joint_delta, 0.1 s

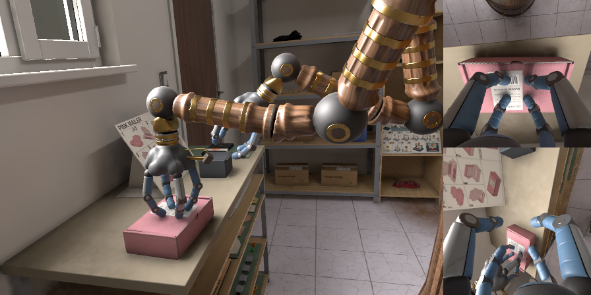R joints -21 -18 11 137 -2 -80 -126, 546 -200 197, 64 3 -77, -57 69 -45, 85, tips 0 -53 179, 52 0 179, 0 51 179, -51 0 179. L joints -61 30 58 86 -26 -100 -48, 649 21 78, 2 0 -100, -65 76 -1, 48, tips 0 34 179, 34 0 179, 0 -33 179, -34 0 179. Torso joints 534. Base. Camera 266 786 454, 29 -92 -25, -96 -28 -8

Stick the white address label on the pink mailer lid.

R503500507508507487492524t500489500i513500500m500513500r487500500 L500498500495502506502501t500500500i501500500m500500500r500500499 B500500500
